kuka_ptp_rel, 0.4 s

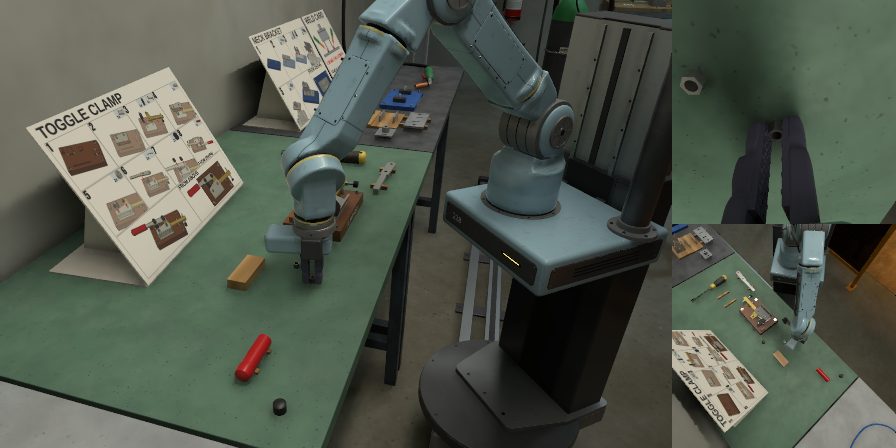R joints -11 44 -1 101 -9 41 -63, 576 97 864, 0 0 -100, -89 46 0, 9. Torso joints 523. Base. Camera 823 767 1363, -34 -80 -49, -92 39 1

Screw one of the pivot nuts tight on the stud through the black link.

PTP_REL {A1 4.66, A2 -6.79, A3 3.89, A4 1.17, A5 -5.80, A6 6.67, A7 -13.41}
GRIP(0.0)
